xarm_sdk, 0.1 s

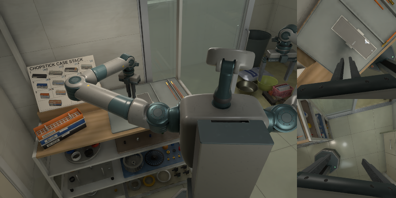R 469 -378 278, 0 0 -100, 0 -100 0, 128. L 495 442 140, 0 1 -100, -33 -94 -1, 20. Base. Camera -570 186 951, 78 11 -61, 8 -99 -7
right.set_servo_cartesian([468.9, -377.7, 277.8, 180.0, 0.1, 0.0])
right.set_gripper_position(850)
left.set_servo_cartesian([494.8, 441.6, 139.6, -179.3, 0.1, -19.4])
left.set_gripper_position(134)
base.move(0.0, 0.0, 0.0)

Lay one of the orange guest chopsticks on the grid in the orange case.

right.set_servo_cartesian([468.9, -377.7, 278.0, 180.0, 0.1, 0.0])
left.set_servo_cartesian([482.1, 350.4, 140.7, -180.1, -0.4, -33.4])
